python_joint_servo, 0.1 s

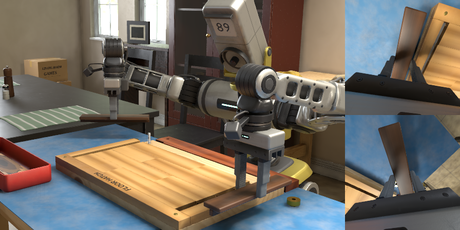R joints 115 64 -85 113 -68 111 -82, 356 -279 947, 0 0 -100, -71 -71 0, 41. L joints 116 45 -104 58 -77 104 -171, 530 376 943, 0 0 -100, -7 -100 0, 41. Torso joints 228. Base. Camera 1230 859 1287, -69 -69 -23, -71 71 1
right.servo_j([2.015, 1.120, -1.483, 1.971, -1.183, 1.934, -1.426])
right.gripper.move(0.041)
left.servo_j([2.030, 0.781, -1.812, 1.011, -1.340, 1.814, -2.988])
left.gripper.move(0.041)
torso.move(0.228)
base.move(0.000, 0.000, 0.000)

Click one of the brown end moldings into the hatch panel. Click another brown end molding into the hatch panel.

right.servo_j([1.997, 0.983, -1.503, 1.873, -1.203, 1.896, -1.556])
right.gripper.move(0.031)
left.servo_j([2.038, 0.767, -1.804, 1.035, -1.331, 1.822, -2.950])
left.gripper.move(0.031)
torso.move(0.226)
